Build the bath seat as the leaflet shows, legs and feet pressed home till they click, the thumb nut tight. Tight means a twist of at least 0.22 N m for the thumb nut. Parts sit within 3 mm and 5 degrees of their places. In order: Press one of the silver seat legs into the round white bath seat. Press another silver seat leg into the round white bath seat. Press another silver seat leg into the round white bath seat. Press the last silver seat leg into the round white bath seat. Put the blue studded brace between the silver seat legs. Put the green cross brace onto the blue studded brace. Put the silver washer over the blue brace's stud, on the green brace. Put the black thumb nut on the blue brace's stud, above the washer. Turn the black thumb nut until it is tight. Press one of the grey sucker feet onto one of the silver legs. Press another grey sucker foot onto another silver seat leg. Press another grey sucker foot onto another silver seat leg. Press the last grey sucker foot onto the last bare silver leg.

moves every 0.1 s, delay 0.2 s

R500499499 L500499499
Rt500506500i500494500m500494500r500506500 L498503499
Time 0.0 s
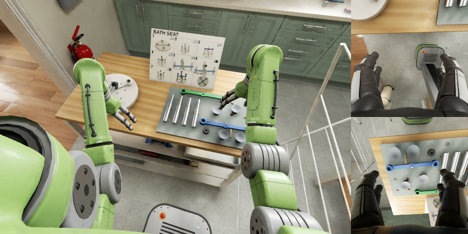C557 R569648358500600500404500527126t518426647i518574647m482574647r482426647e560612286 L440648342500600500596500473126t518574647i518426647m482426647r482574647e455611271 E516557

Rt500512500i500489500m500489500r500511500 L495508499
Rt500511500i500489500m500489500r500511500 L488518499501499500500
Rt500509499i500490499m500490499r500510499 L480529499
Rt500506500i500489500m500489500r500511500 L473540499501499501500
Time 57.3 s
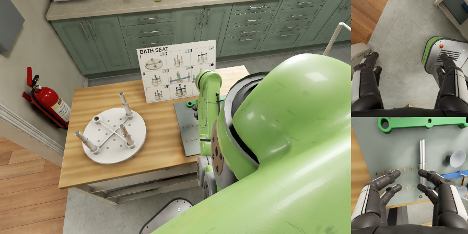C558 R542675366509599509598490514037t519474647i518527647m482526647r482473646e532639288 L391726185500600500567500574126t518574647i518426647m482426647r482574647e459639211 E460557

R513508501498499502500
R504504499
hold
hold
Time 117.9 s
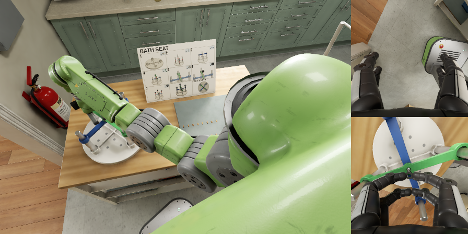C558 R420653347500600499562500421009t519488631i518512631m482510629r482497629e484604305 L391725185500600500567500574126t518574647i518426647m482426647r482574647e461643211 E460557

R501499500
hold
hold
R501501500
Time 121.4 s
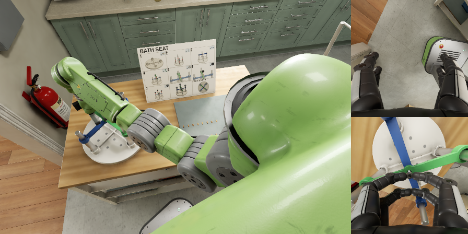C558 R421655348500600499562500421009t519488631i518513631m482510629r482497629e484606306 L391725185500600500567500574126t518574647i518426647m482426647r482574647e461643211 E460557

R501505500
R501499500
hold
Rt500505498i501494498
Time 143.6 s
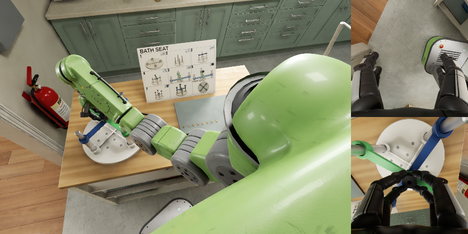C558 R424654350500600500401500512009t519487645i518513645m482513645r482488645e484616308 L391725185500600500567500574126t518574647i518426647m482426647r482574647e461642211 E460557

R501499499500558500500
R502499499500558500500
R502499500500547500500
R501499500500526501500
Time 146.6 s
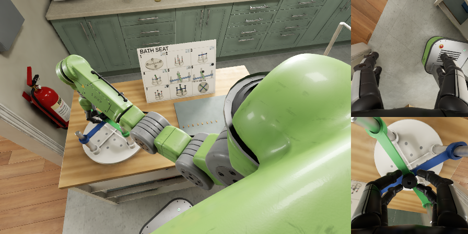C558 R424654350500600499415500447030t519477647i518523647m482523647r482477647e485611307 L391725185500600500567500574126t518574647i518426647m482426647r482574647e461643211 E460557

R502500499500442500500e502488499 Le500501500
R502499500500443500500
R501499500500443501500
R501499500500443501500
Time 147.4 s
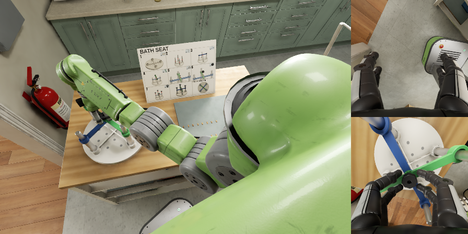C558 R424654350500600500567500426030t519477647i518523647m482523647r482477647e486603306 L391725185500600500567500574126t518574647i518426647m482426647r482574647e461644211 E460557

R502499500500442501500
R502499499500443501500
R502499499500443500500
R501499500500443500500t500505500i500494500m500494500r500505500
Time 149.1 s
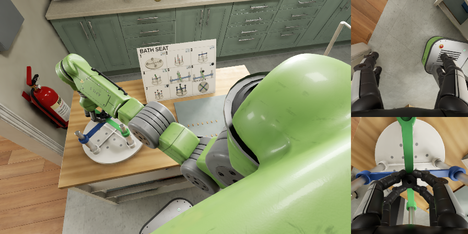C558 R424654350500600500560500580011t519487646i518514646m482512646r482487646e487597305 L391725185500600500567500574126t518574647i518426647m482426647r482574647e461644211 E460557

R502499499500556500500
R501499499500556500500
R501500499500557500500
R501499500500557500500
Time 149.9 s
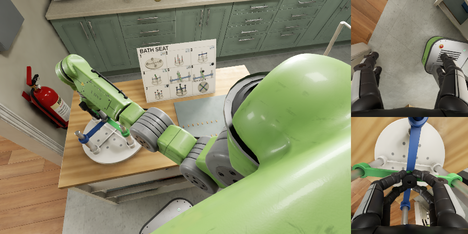C558 R424654350500600500585500447010t518487646i518513646m482512646r482487646e486605306 L391725185500600500567500574126t518574647i518426647m482426647r482574647e461644212 E460557

R502499499500556500500
R502499500499556500500
R501499500499557500500
R501499500500557500500
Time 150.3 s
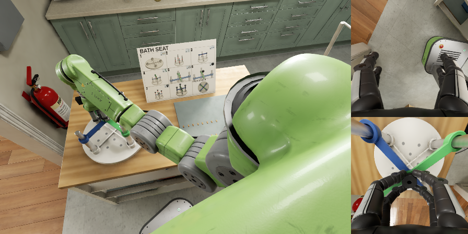C558 R424654350500600500510500401010t518487646i518513646m482512646r482487646e486610307 L391725185500600500567500574126t518574647i518426647m482426647r482574647e461643211 E460557

R501499499500557499500
R502499499500556500500
R502499500500556500500
R502499500500556500500
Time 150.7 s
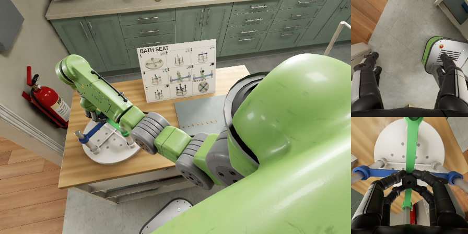C558 R424654350500600500442500418010t518487646i518513646m482512646r482487646e485612307 L391725185500600500567500574126t518574647i518426647m482426647r482574647e461643211 E460557

R501499500500557500500
R501499499500557500500
R501499499500556500500e499503501
R501499499500556501500
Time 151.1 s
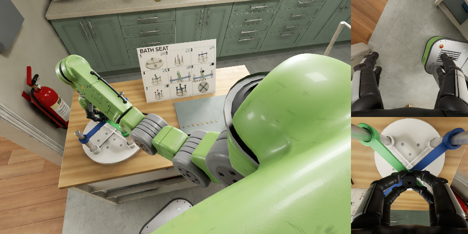C558 R424654350500600500401500486010t518487646i518513646m482512646r482487646e484615308 L391725185500600500567500574126t518574647i518426647m482426647r482574647e461643211 E460557

R502499499500556501500e501499500 Le500501500
R502499500500556500500 Le499497500
R502499500499557500500
R501499500500557500500
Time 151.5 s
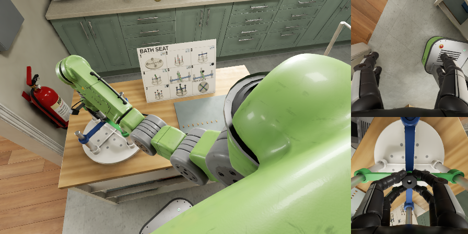C558 R424654350500600500421500562010t518487646i518513646m482512646r482487646e484616307 L391725185500600500567500574126t518574647i518426647m482426647r482574647e461644211 E460557

R501499499500554500500
R501498499500536500500
hold
hold
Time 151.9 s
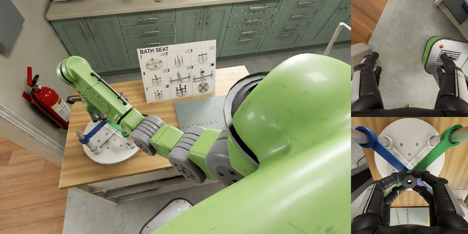C558 R424655350500600500490500599010t518487646i518513646m482512646r482487646e483618308 L391726185500600500567500574126t518574647i518426647m482426647r482574647e461644211 E460557

R502499499500500500500
Rt500506498i499491497m499492497r499508497
Rt500502499i500496499m500497499r500503499
Rt500499500i500501500m500501500r500499500
Rt500499500m500501500r500499500
Rt500498500i500502500m500502500r500498500
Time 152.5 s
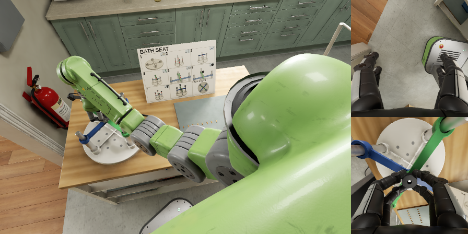C558 R424655350500600500503500600012t519486646i518514646m482513646r482487646e483618308 L391726185500600500567500574126t518574647i518426647m482426647r482574647e461644211 E460557

Rt500498500i500502500m500502500r500498500
R501499500t500495500i500505500m500506500r500495500
Rt500493500i500508500m500509500r500493500
Ri500506500m500507500
hold
R502499499500498500500
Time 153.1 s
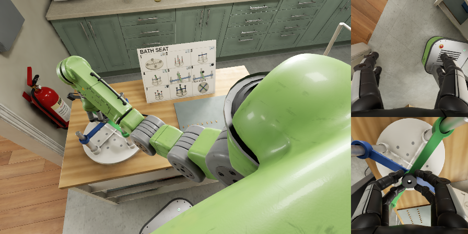C558 R424655350500600500503500600026t519479646i518521646m482521646r482480646e483618308 L391726185500600500567500574126t518574647i518426647m482426647r482574647e461644211 E460557

R502499499500480501500
R501499499500459501500
R501499500501446500500
R502499500501444500500
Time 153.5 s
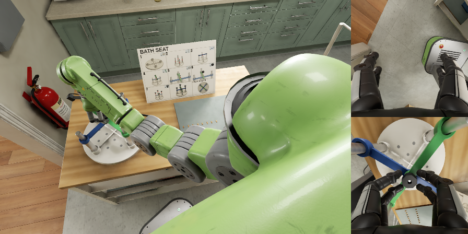C558 R424655350500600499492501600030t519477646i518523646m482523646r482478646e483618308 L391726185500600500567500574126t518574647i518426647m482426647r482574647e461644211 E460557

R502500500500444500500
R501499500500444500500
R501499500500444500500
R501499500500444500500
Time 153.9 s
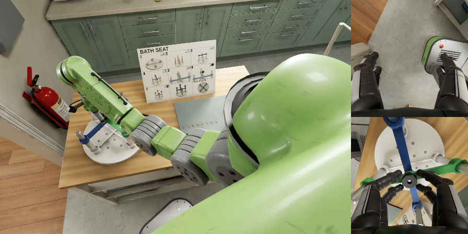C558 R424655350500600500424500565030t519477646i518523646m482523646r482478646e484616308 L391726185500600500567500574126t518574647i518426647m482426647r482574647e461644211 E460557

R502500500500444500500
R502499499500443500500
R502499499500443500500
R501499499500444500500
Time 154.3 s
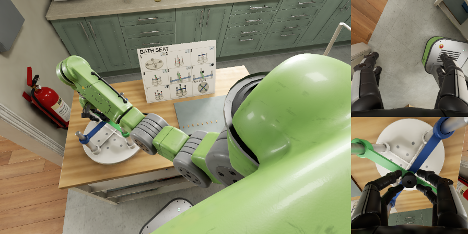C558 R424655350500600500402500480030t519477646i518523646m482523646r482478646e485613307 L391726185500600500567500574126t518574647i518426647m482426647r482574647e461644211 E460557

R501499500500444500500
R501500500500444500500
R501499500500444501500
R502499500500444501500
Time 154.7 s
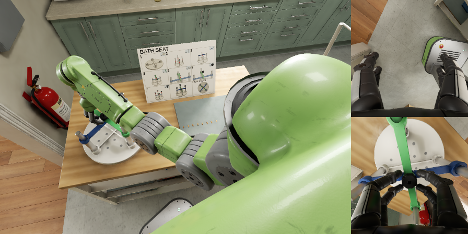C558 R424655350500600500439500421030t519477646i518523646m482523646r482478646e485611307 L391726185500600500567500574126t518574647i518426647m482426647r482574647e461644211 E460557

R502499500500444500500
R502499499500444500500
R501500499500443500500
R501500500501444500500
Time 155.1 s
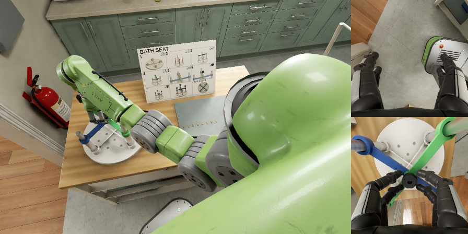C558 R424655350500600500515500401030t519477646i518523646m482523646r482478646e486608307 L391726185500600500567500574126t518574647i518426647m482426647r482574647e461644211 E460557

R501499499500444501500
R502499499500444501500
R502499500500443501500
R501499500501444500500
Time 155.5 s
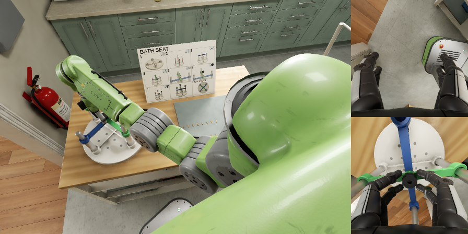C558 R424655350500600500582500443030t519477646i518523646m482523646r482478646e486605306 L391726185500600500567500574126t518574647i518426647m482426647r482574647e461644211 E460557

R501499500500444500500
R501499500500444500500t500501500i500498500m500499500r500501500
R502499500500444501500t500506500i500492500m500493500r500507500
R502499499500446501500i500495500m500495500r500504500
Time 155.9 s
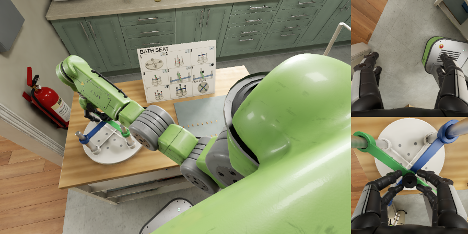C558 R424655350500600500598500521030t519477646i518523646m482523646r482478646e486601306 L391726185500600500567500574126t518574647i518426647m482426647r482574647e461644211 E460557

R502500500500464500500t500503500i500494499m500494499r500505499
R501499500500485500500i500499500m500499500r500501500
Rt500503501i500496501m500496501r500504501
Ri500496501m500497501r500503501
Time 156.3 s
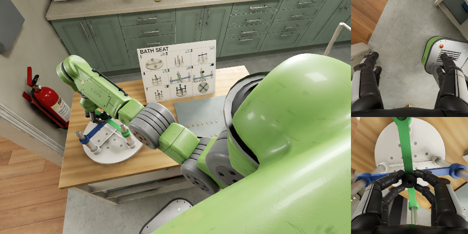C558 R424655350500600500561500579019t519483646i518517646m482518646r482482646e487598306 L391726185500600500567500574126t518574647i518426647m482426647r482574647e461644211 E460557

Rt500504500i500496500m500496500r500504500
Rt500502499i500496498m500497498
Rt500505498i500492496m500492497r500508497
R501501499500503500500t500505497i500490496m500491496r500510496
R501500499500521500500m500492497
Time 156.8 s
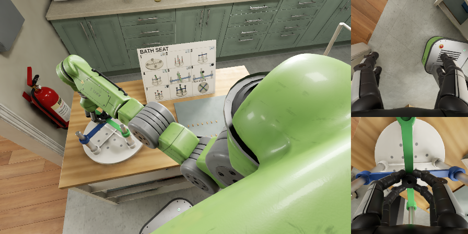C558 R424655350500600500559500581013t519485647i518514647m482515647r482485647e487598306 L391726185500600500567500574126t518574647i518426647m482426647r482574647e461644211 E460557

R501500499500541500500t500505498m500492497
R501500500500553500500t500506498i500491496m500491496r500509496
R501499499500556500500i500490496m500489496r500511496
R501499499500557500500t500507498i500489496
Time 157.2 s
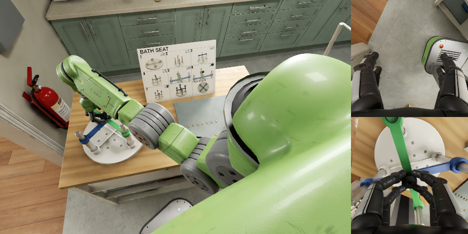C558 R424655350500600500580500560010t519486645i518512646m482513646r482487646e487599306 L391726185500600500567500574126t518574647i518426647m482426647r482574647e461644211 E460557

R501499499500557500500
R501499500500557500500
R501499500500556500500t499506497i500489495r500511495
R501499500500556500500
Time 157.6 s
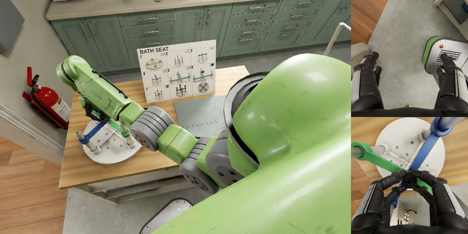C558 R424655350500600500599500484008t519487646i518512646m482513646r482487646e486604306 L391726185500600500567500574126t518574647i518426647m482426647r482574647e461644211 E460557

R501499500500556500500
R501499500500557500500
R501499499500557500500
R501499499500556500500
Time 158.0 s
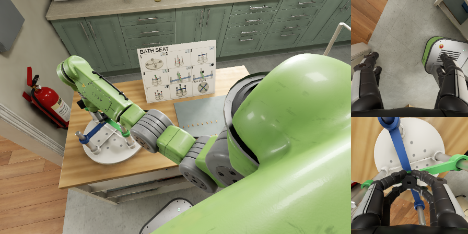C558 R424655350500600500556500417008t519487645i518511646m482513646r482487646e486608306 L391726185500600500567500574126t518574647i518426647m482426647r482574647e461644211 E460557

R501499500500556500500
R501499500499557500500
R502499500499557500500
R502499500500556500500
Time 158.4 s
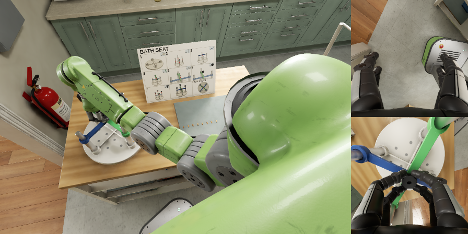C558 R424655350500600500479500402008t519487645i518511645m482513646r482487646e485611307 L391726185500600500567500574126t518574647i518426647m482426647r482574647e461644211 E460557

R502499500500556500500
R501499499500556500500
R501499499500557500500
R501499500500557500500
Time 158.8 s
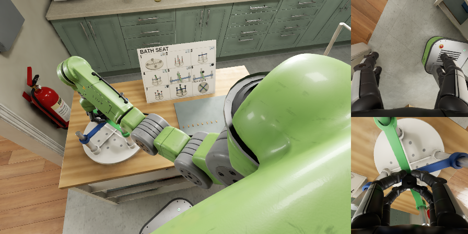C558 R424655350500600500415500448008t519487645i518511645m482513646r482487646e485614307 L391726185500600500567500574126t518574647i518426647m482426647r482574647e461644211 E460557

R502498500499556500500
R502499500499556500500
R502499500500556500500
R501499499500556500500
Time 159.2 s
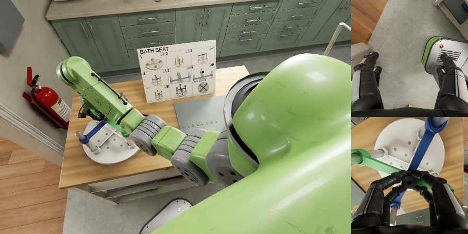C558 R424655350500600500407500536008t519487645i518511645m482513646r482487646e484617308 L391726185500600500567500574126t518574647i518426647m482426647r482574647e461644211 E460557

R501499499500557500500
R502498499500557500500
R502499499500554500500
R501499500500536500500
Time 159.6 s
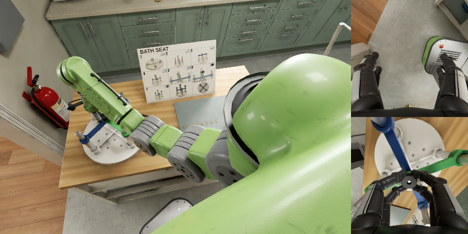C558 R424655350500600500453500588008t519487645i518511645m482513646r482487646e483619308 L391726185500600500567500574126t518574647i518426647m482426647r482574647e461644211 E460557

hold
R502498499
R502498499500500501500
hold
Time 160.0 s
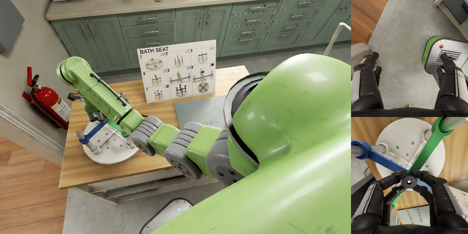C558 R424655350500600500503500600008t519487645i518511645m482513646r482487646e483620308 L391726185500600500567500574126t518574647i518426647m482426647r482574647e461644211 E460557

hold
hold
hold
hold
R501498499
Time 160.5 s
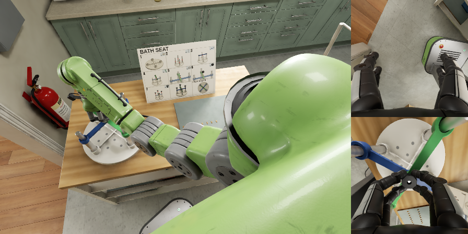C558 R424655350500600500503500600008t519487645i518511645m482513646r482487646e483620308 L391726185500600500567500574126t518574647i518426647m482426647r482574647e461644211 E460557

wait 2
Rr500511496
Rt500503499i500494497m500493497r500507497
Rt500496501i500504500m500502500r500498500
Rt500491501i500510501m500509501r500491501
Rt499490501i500511501m500509501r500490501
Ri500510501m500508501r500491501
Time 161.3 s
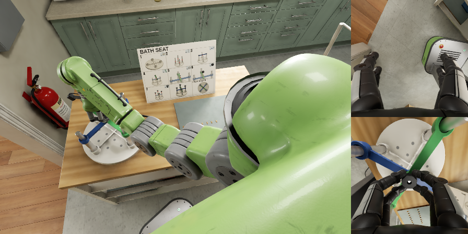C558 R424655350500600500503500600016t519483646i518515646m482516646r482484646e483620308 L391726185500600500567500574126t518574647i518426647m482426647r482574647e461644211 E460557

Ri500504500m500503500r500496500
Rr500499500
R502499500500498500500
R502499500500480500500t500501500
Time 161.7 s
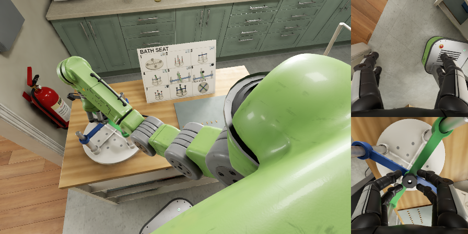C558 R424655350500600500504500600031t518477647i518523647m482523647r482476647e483620308 L391726185500600500567500574126t518574647i518426647m482426647r482574647e461644212 E460557

R502500499500459500500
R502500499500447500500
R501499499500444500500
R501499500501444500500e502492499 Le500501500
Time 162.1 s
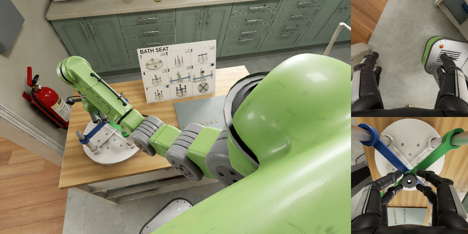C558 R424655350500600499457500590030t518477647i518523646m482523647r482477647e483619308 L391726185500600500567500574126t518574647i518426647m482426647r482574647e461644211 E460557

R501500499500444501500
R502499499500444501500
R502499500500444500500
R502499500500444500500
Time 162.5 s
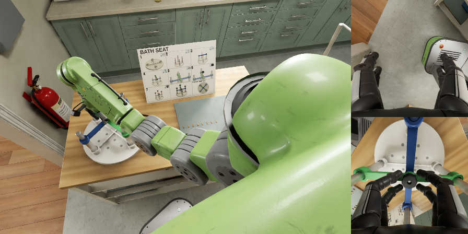C558 R424655350500600500408500540030t518477647i518523646m482523647r482477647e484617308 L391726185500600500567500574126t518574647i518426647m482426647r482574647e461644211 E460557

R501499500500445500500
R501499500500445500500
R501499500500444500500
R502500499500444500500
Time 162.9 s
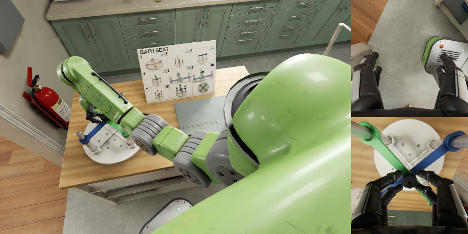C558 R424655350500600500412500453030t518477647i518523646m482523647r482477647e484614307 L391726185500600500567500574126t518574647i518426647m482426647r482574647e461644211 E460557

R502499500501444501500
R501499499500444501500
R501499499500444500500
R501499500500444500500
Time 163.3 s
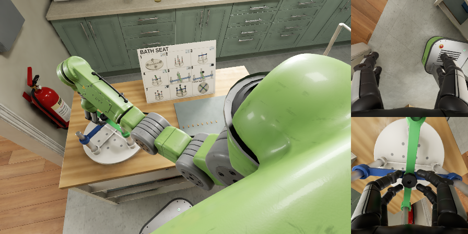C558 R424655350500600500463500407030t518477647i518523646m482523647r482477647e485612307 L391726185500600500567500574126t518574647i518426647m482426647r482574647e461644211 E460557

R502500500500444500500
R502500500500445500500e502489499 Le500501500
R501499500501445501500
R501498499501444501500
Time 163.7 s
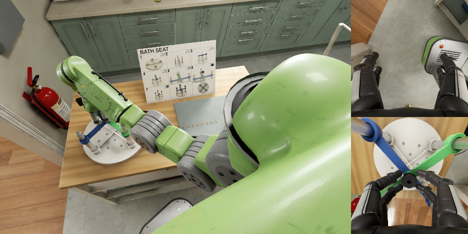C558 R424656350500600500542499409030t518477647i518523646m482523647r482477647e485609307 L391726185500600500567500574126t518574647i518426647m482426647r482574647e461644211 E460557

R502499499500444500500
R502499500500444500500
R501500500500444500500
R501499500500444501500
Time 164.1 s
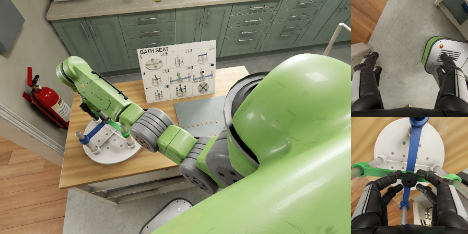C558 R424655350500600500594500467030t518477647i518523646m482523647r482477647e486605306 L391726185500600500567500574126t518574647i518426647m482426647r482574647e461645212 E460557

R501499499500444501500t500502500i500498500m500498500r500502500
R502499500500445500500t500505500i500493500m500492500r500508500
R502499500500447500500i500490500m500490500r500511500
R501499500500464501500t500505500i500495500m500495500r500505500
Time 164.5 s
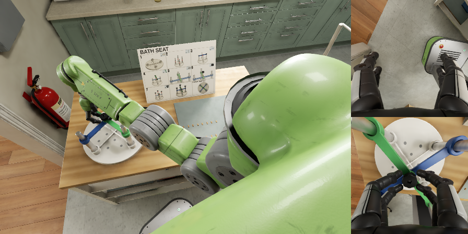C558 R424655350500600500589500545028t518479647i518522646m482522647r482478647e487601306 L391726185500600500567500574126t518574647i518426647m482426647r482574647e461645211 E460557

Rt500505500i500495500m500496500r500505500
Rt500501500i500499500r500502500
R501499500500500500500t500503499i500494498m500493498r500507498
Rt500506497i500489495m500489495r500511495
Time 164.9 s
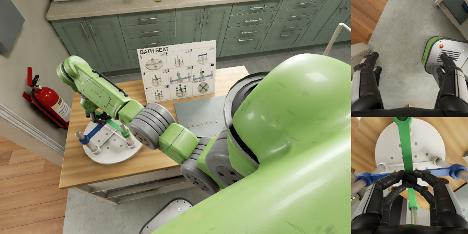C558 R424655350500600500563501578015t518484647i518515647m482515647r482486647e487599306 L391726185500600500567500574126t518574647i518426647m482426647r482574647e461645212 E460557

Rt500507496i500489495m500489495r500511495
Rt500508497i500489496m500488496r500511496
R501499499m500489496
R501500499500503500500i500489497r500511496
R501500499500520500500i500488496m500488495r500512495
R501500499500541500500t500507497
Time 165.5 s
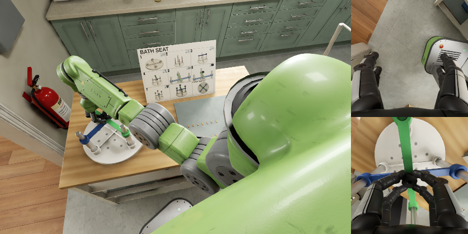C558 R424655350500600500563500578011t518486646i518513646m482512646r482488646e487599305 L391726185500600500567500574126t518574647i518426647m482426647r482574647e461645211 E460557

R501500499500554500500i500488495m500487495r500512495
R501500500500556500500t500507497
R501499500500556500500
R501499500500557500500
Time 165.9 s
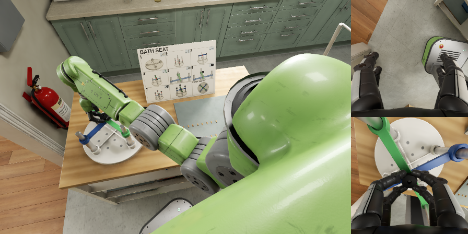C558 R424656350500600500592500539010t519487646i518512646m482512646r482489646e487602306 L391726185500600500567500574126t518574647i518426647m482426647r482574647e461645211 E460557

R501499499500557500500
R501499499500556500500
R501499499500556500500
R501499500500557500500
